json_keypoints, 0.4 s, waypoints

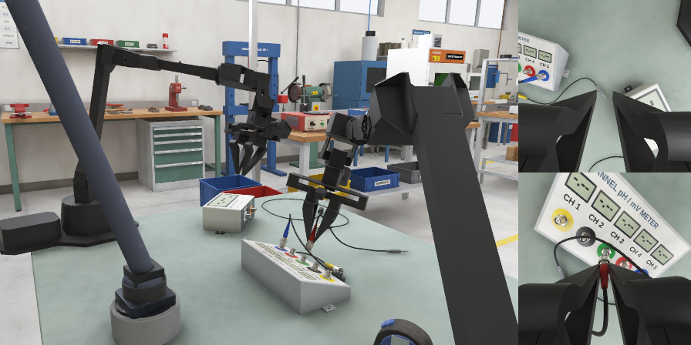R 322 -26 81, -28 8 -96, -50 84 22, 9. L 322 201 168, -33 -6 -94, -12 99 -2, 18. Camera -213 -540 373, 60 77 -23, 79 -62 1
{"right": {"points": [355.9, -35.0, 196.0, 329.4, -37.9, 78.2, 314.9, -13.6, 84.4]}, "left": {"points": [361.1, 207.8, 280.9, 319.7, 220.0, 167.3, 324.3, 182.2, 167.9]}}

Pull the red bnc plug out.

{"right": {"points": [355.0, -34.9, 199.5, 326.4, -33.9, 82.5, 316.3, -16.9, 86.9]}, "left": {"points": [362.9, 205.6, 280.6, 320.9, 218.8, 167.3, 325.3, 181.0, 167.6]}}
